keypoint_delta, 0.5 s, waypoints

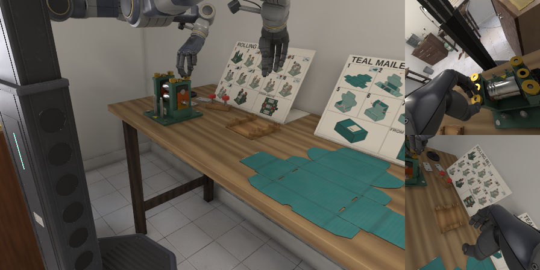R 184 164 832, 0 100 0, 27 0 96, 44, tips 15 17 124, 22 76 126, 4 76 126, -13 76 121, -27 78 109. L -60 231 1093, 0 100 -1, 56 1 83, 16, tips 16 -31 124, 25 -61 125, 6 -62 124, -10 -42 56, -22 -42 51. Base. Camera 411, 0 41 91, 100 0 0

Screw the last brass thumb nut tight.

R499500500t500500500i500501500m500500500l500500500 L500502499497499491504499512t499492498i499505498m500502500r500500502l501501502 B500500500
